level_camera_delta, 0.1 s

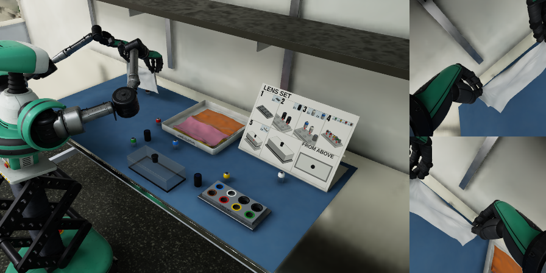R -261 701 1660, 8 98 20, 51 -21 83, 0, tips 16 39 125, 20 52 126, 4 51 126, -13 47 122, -28 49 109. L -407 702 1793, 17 98 11, -76 20 -62, 0, tips 16 -45 122, 21 -59 125, 4 -59 125, -12 -53 122, -27 -55 109. Base. Camera 906, 0 55 83, 100 0 0

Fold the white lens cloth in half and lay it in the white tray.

R500499499500500500500t501522491i499488495m500494496r500500500l500500500 L500499499500500500500t501490496i500508497m500505498r500499500l500500500 B502442500
